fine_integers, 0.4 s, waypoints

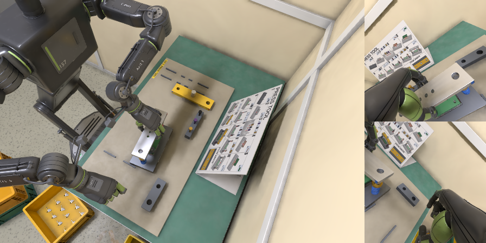R 480 -332 182, 0 0 -100, 98 21 0, 26, tips 16 19 107, 17 75 108, 6 44 74, -10 40 66, -21 39 59. L 484 -81 166, 0 1 -100, -99 -11 0, 50, tips 16 -16 124, 24 -80 125, 7 -80 125, -10 -43 56, -22 -42 51. Base. Camera 719 -380 972, -16 44 -88, 89 46 7
48042,-33237,18168,19800,24381,-41,2591,1590,1865,10654,1652,7548,10760,621,4363,7400,-988,4012,6591,-2117,3897,5933,48382,-8100,16581,-23368,20971,114,4964,1569,-1558,12439,2426,-8017,12529,665,-8028,12525,-999,-4319,5572,-2200,-4160,5076,0,0,0

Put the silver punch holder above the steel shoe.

48035,-33228,18176,19796,24376,-48,2596,1585,1873,10654,1630,7570,10745,622,4365,7411,-993,4017,6509,-2072,3900,5859,48413,-8124,16397,-23370,20967,104,3472,1807,-5008,11519,2251,-6218,12226,601,-6340,12088,-1011,-4342,5560,-2153,-4165,5108,-4,-1,0
